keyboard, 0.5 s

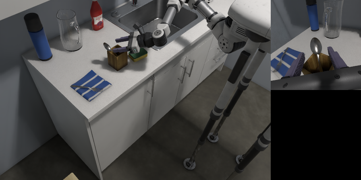R -81 772 946, -93 33 14, 12 -9 99, 61. Camera 909, 1 77 64, 100 -2 0

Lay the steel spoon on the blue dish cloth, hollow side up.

> a10 f4 w2
